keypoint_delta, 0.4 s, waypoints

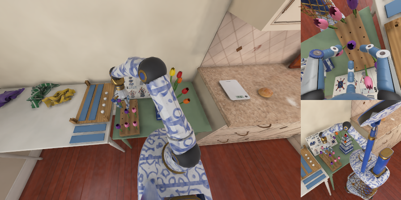R -186 632 387, 6 95 -30, -65 26 72, 51, tips 0 -34 146, 29 17 147, -29 17 147. Base. Camera 866, 0 82 57, 100 0 0

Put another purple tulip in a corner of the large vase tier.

R499545485491504509510497489t500506499i491495497m508495497 B500500500
